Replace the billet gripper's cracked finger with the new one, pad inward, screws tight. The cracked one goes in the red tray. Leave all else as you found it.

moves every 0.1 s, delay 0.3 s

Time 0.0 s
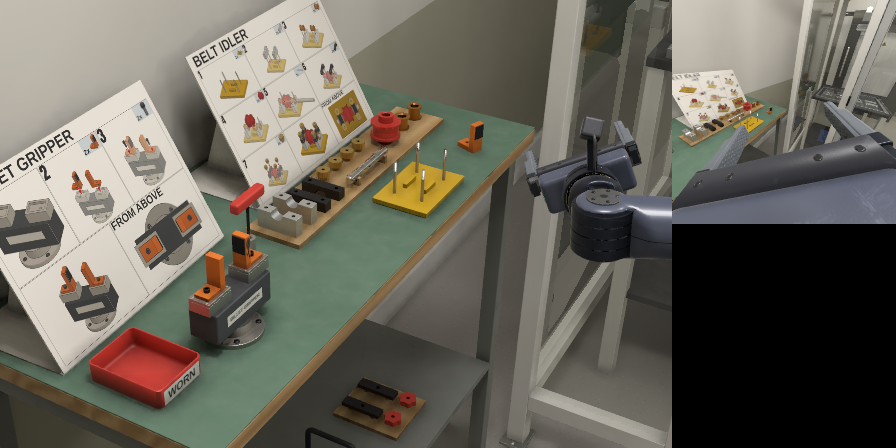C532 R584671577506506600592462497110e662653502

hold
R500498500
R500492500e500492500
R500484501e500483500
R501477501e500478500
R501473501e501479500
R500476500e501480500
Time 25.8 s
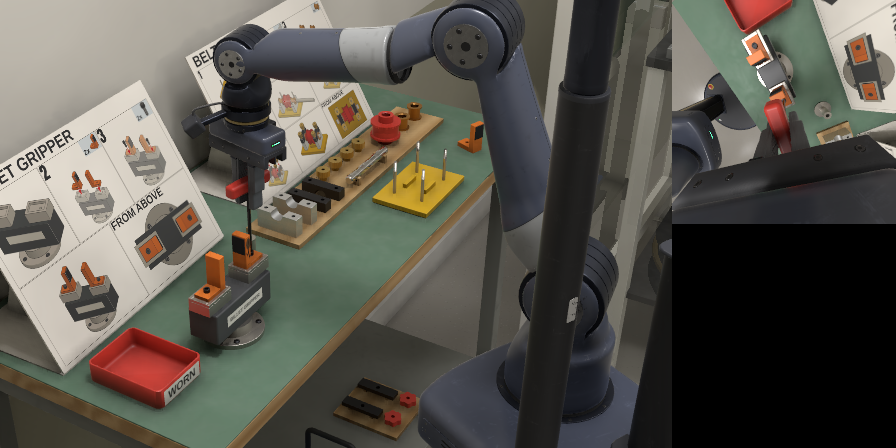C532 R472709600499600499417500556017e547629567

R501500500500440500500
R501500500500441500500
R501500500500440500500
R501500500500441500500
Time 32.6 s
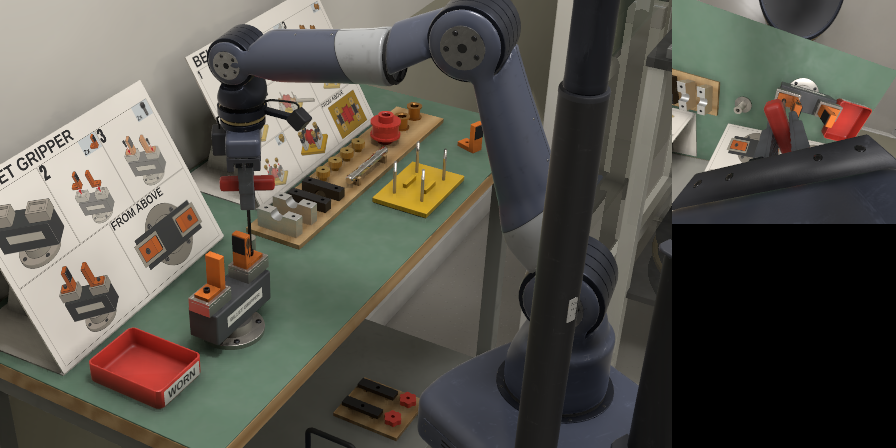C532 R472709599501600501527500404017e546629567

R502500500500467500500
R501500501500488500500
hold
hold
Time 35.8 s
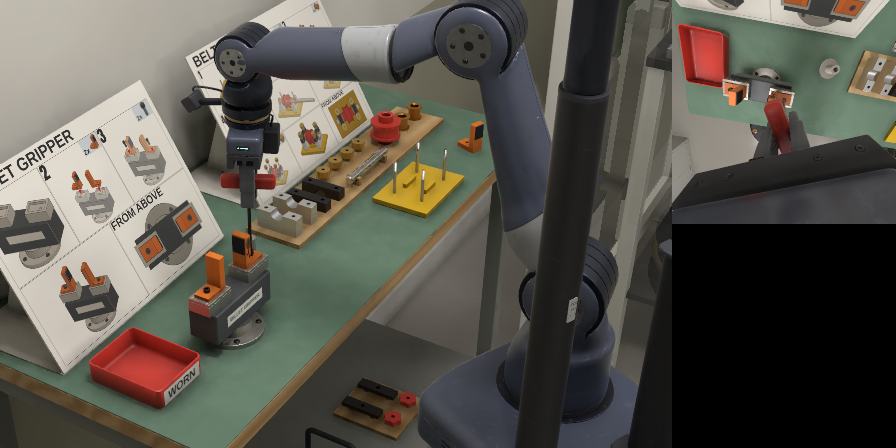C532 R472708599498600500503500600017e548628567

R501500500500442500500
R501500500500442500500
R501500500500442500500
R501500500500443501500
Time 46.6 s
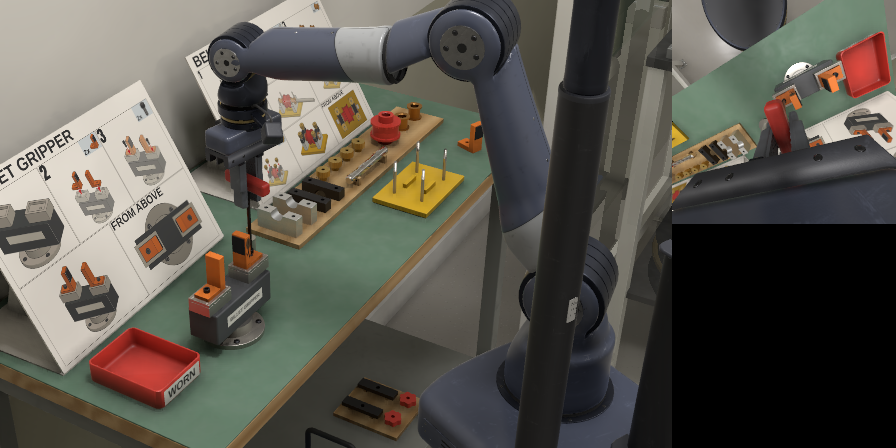C532 R472708599501600499443500418017e546629567

R502500500500441501500
R502500500500441500500
R501500500500441500500
R501500500500440500500
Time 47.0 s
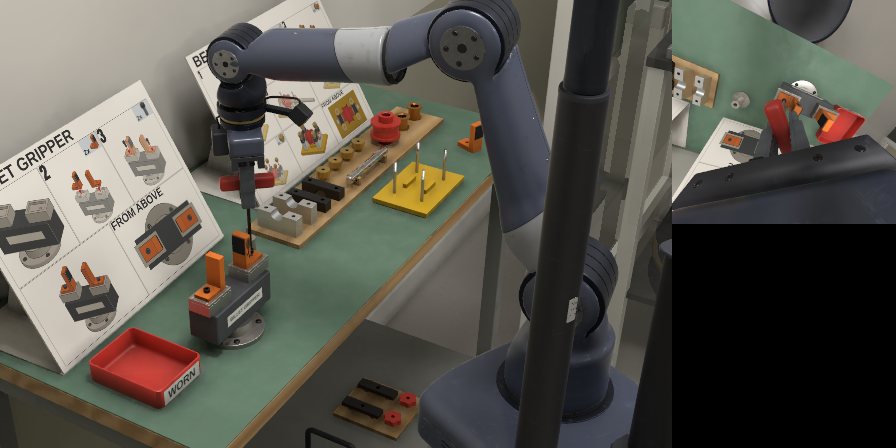C532 R472708599501600500527500404017e546629567

R502500500500441500500
R502500500500441500500
R502500500500441500500
R502500500500445500500
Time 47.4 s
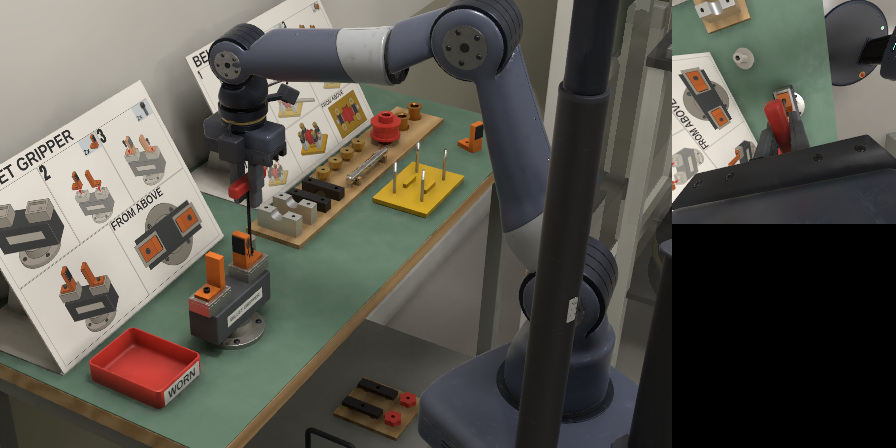C532 R472708599501600501592500461017e547629567

R502500500500465500500
R501500500500488500500
hold
hold
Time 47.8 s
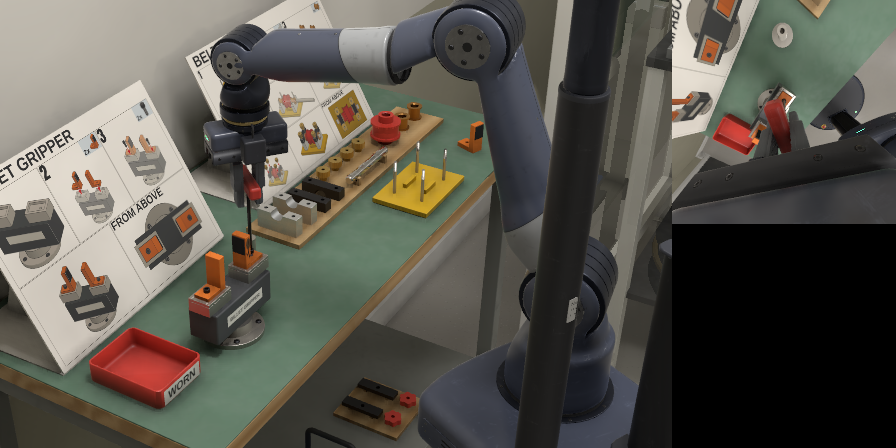C532 R472708599500600502589499545017e548629566

R501494501
R501488502500503501500
R501482508500513502500
R500481517500525502500
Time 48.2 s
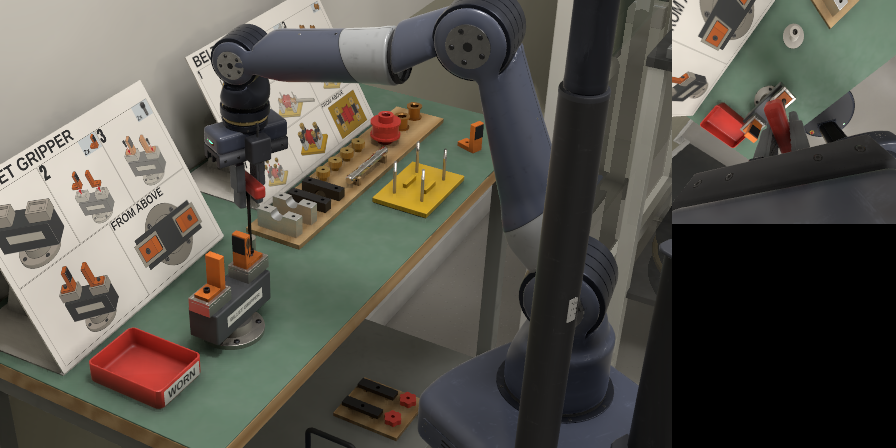C532 R472708599500600502584499554017e548629566

R498490534500537500500
R496501550499545499500
R496509558499549499500
R497514556500546499500
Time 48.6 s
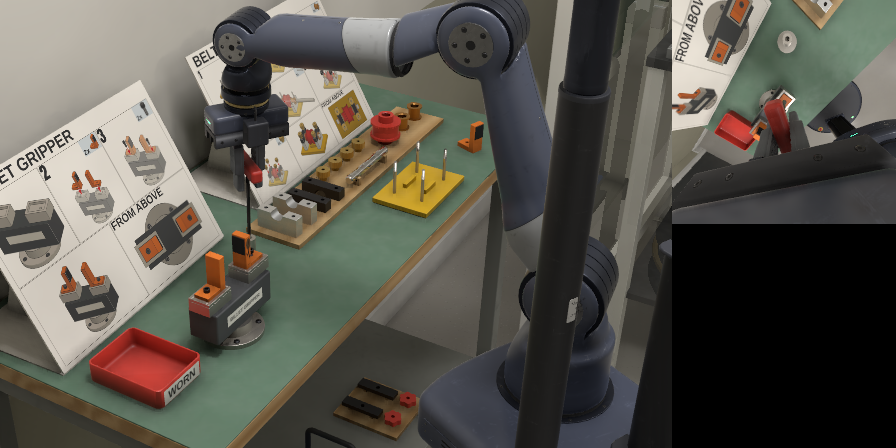C532 R472701604498600502595501530017e547629569

R498524542500535499500
R499532526500522500500
R500529512501511500500
R501519503
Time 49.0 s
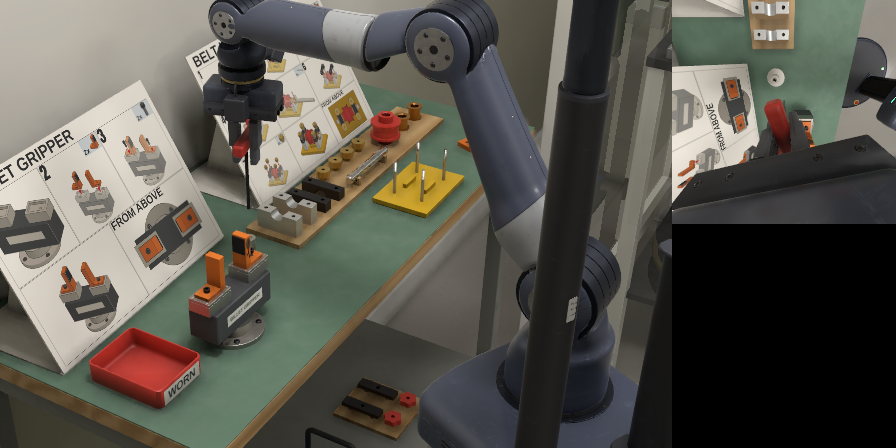C532 R470705626501600501595500468017e539636580

R501509499
hold
hold
hold
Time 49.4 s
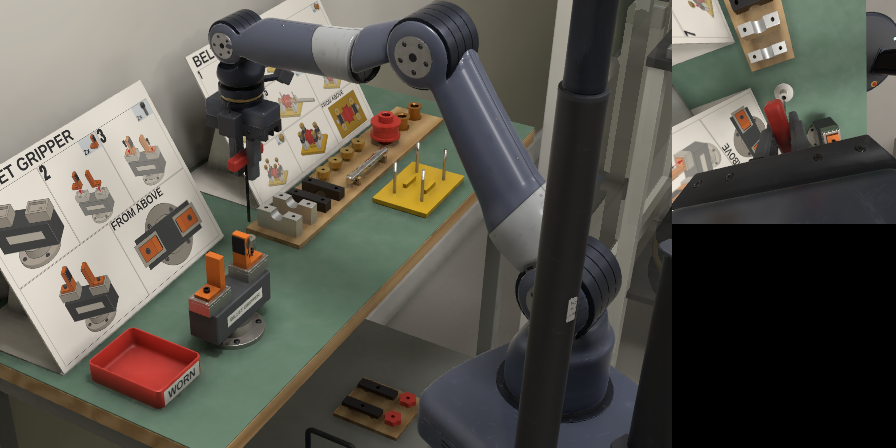C532 R469717633502600501586499449017e535641585

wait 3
R502503499500500501500
R502508499
R501511500
R500512500
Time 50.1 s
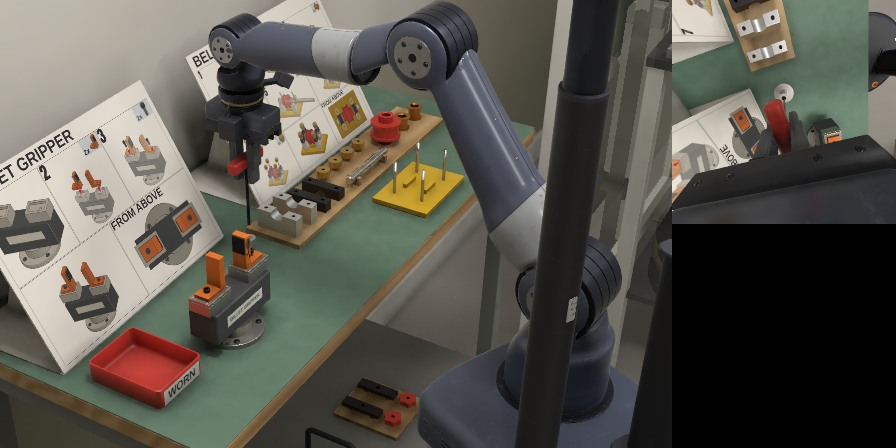C532 R469718633501600501586500450017e535641585

R501513499
R502515499
R502518499
R501521500
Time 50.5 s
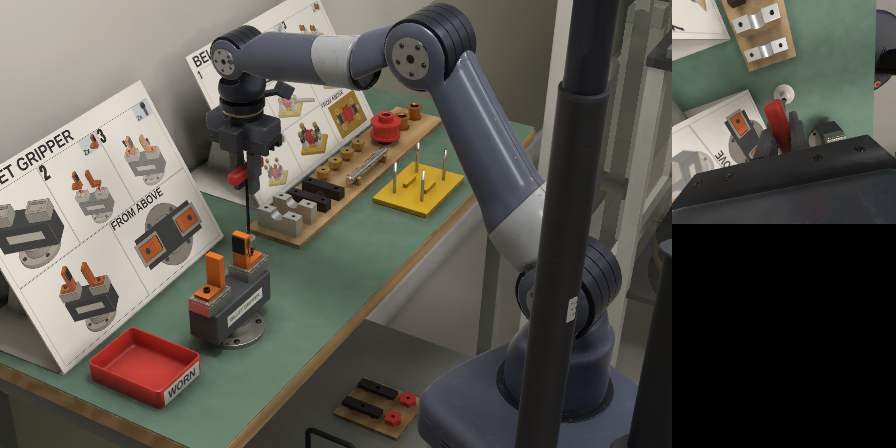C532 R469723633501600501586500450017e535641585

R501519500
R502514500
R502506499
R501501499
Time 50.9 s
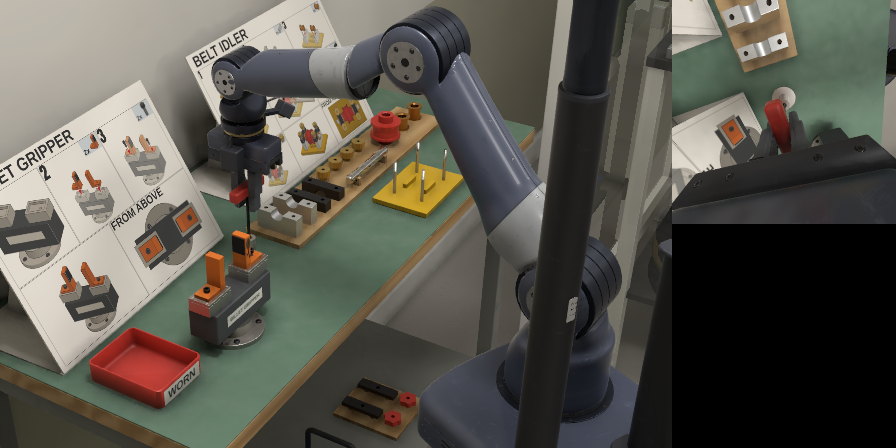C532 R469731633501600501586500450017e533643587

hold
hold
R501499500500500500525
hold
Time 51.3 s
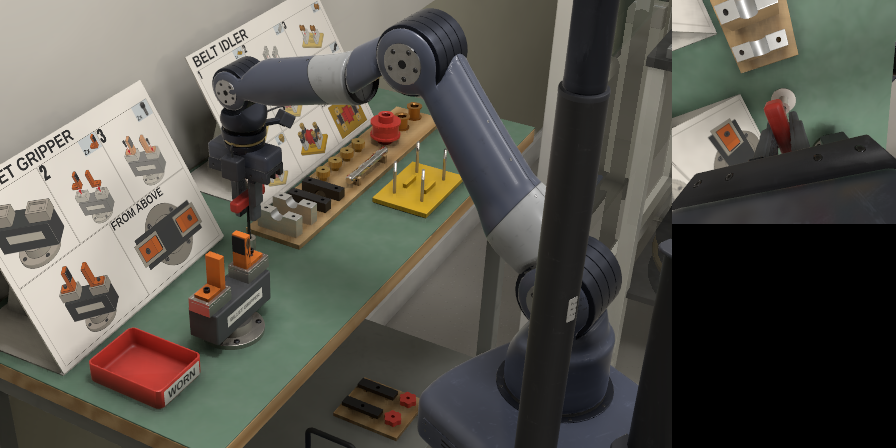C532 R469734633501600501586500450017e532644587

hold
hold
hold
hold
hold
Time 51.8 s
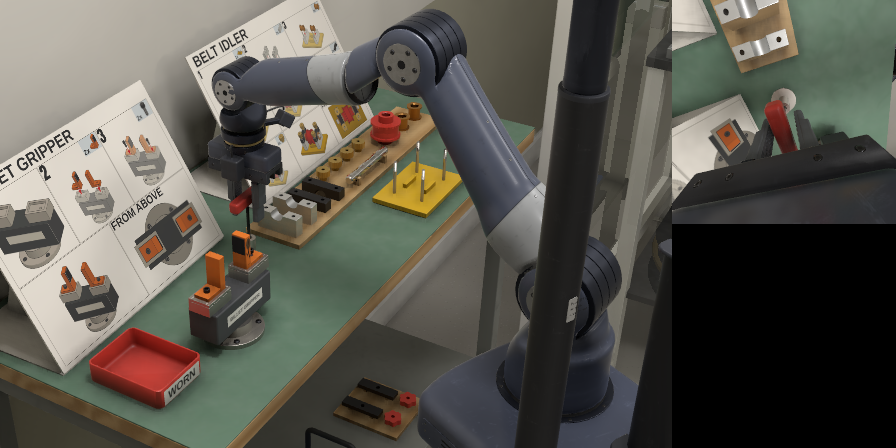C532 R469734633501600501586500450040e532644587

hold
R502492500
R502482500
R502468499502499500500
R502460496505497499496
R505465487515491498500
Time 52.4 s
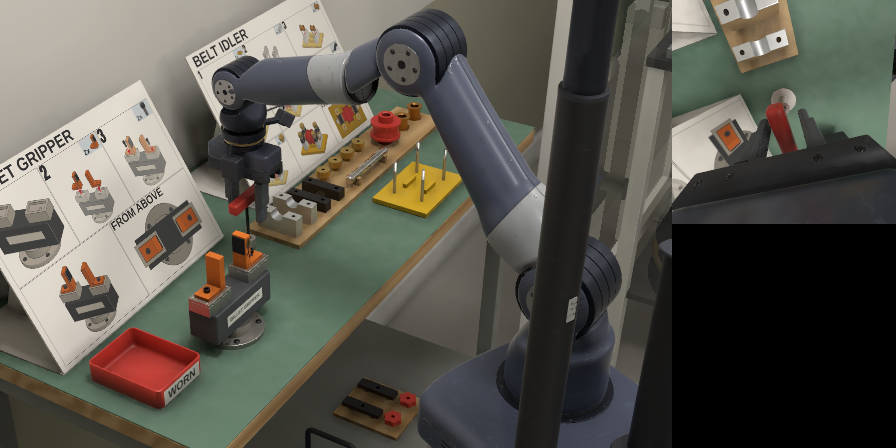C532 R469733633501600501586500450042e532644587

R509477479525483497500
R510487475529478497500
R508493475528474498500
R507496474525471499500
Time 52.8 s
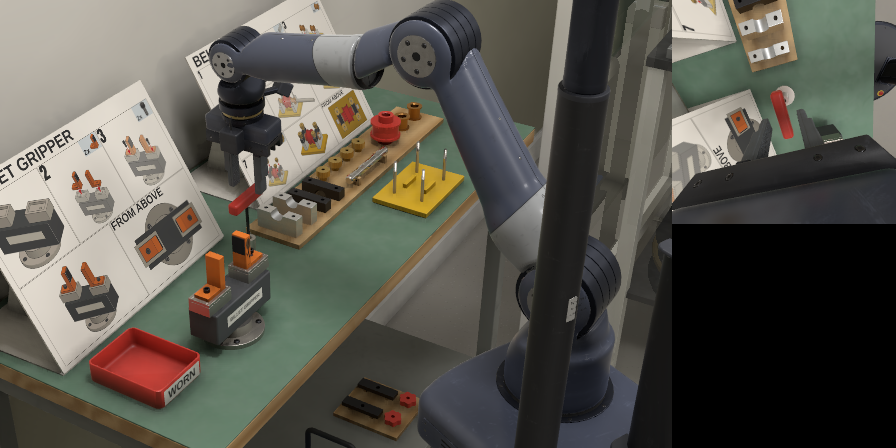C532 R470718629502599517591505459038e540634576

R506496473523469500500
R505496472521468501500
R504496470518467502500
R504496468515465502500
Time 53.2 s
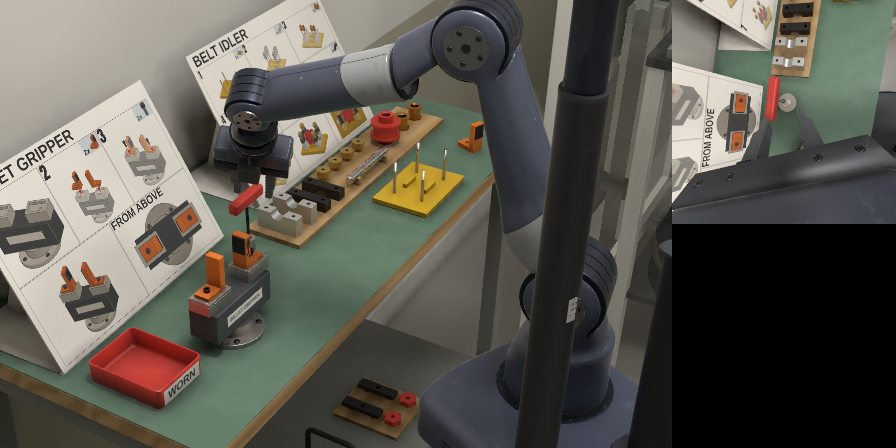C532 R473715618489584553599512502038e552626562

R504497466513464502500
R504497465511464502500
R505498466508467502500
R505499473505475501500
